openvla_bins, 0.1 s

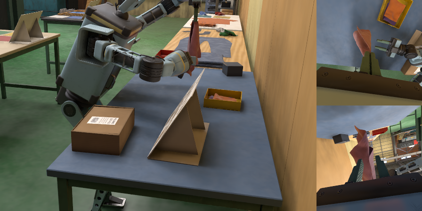R 159 -252 2069, 12 -11 99, -99 -8 11, 32. L 211 -485 2083, -6 98 18, -13 17 -98, 2. Base. Camera 662, 3 -94 -34

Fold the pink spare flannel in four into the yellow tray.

129 125 133 131 126 126 75 128 128 128 128 128 128 13 128 128 128
